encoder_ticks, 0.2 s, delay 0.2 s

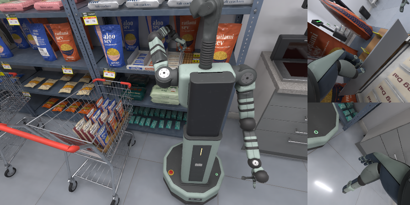R joints -16 13 8 44 16 84 27, -213 -355 482, -19 -13 -97, 94 -30 -15, 81, tips 13 -10 103, 18 89 104, 3 90 105, -11 90 102. L joints 119 16 35 54 -13 -71 -83, 594 88 1016, 5 -9 -99, 18 98 -8, 0, tips 13 -33 104, 20 -45 105, 5 -45 105, -8 -36 47. Torso joints 673. Base. Camera -725 169 1631, 74 11 -67, 8 -99 -8
1866,2190,2143,2550,2226,3009,2358,81,13,-10,103,18,89,104,3,90,105,-11,90,102,3405,2228,2445,2666,1903,1238,1099,0,13,-33,104,20,-45,105,5,-45,105,-8,-36,47,673,0,0,2048

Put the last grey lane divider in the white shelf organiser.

1866,2190,2143,2550,2226,3009,2358,81,13,-10,103,18,89,104,3,90,105,-11,90,102,3421,2257,2435,2728,1882,1295,1080,0,13,-42,100,19,-39,103,4,-41,103,-8,-36,47,673,0,0,2048
